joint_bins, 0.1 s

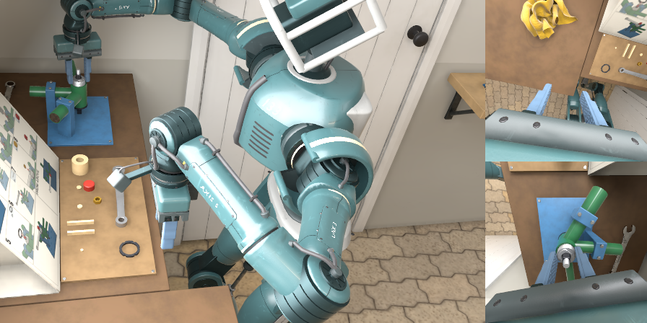R joints 82 65 -77 87 -94 96 -81, 484 -409 138, 0 0 -100, 97 23 0, 34. L joints 111 66 -81 117 112 -110 57, 356 280 294, 0 0 -100, 1 -100 0, 56. Torso joints 419. Base. Camera 496 950 1040, -27 -72 -64, -96 22 16

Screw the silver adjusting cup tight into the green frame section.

128 128 128 128 128 128 127 0 128 128 128 128 128 128 128 129 128 128 128 128
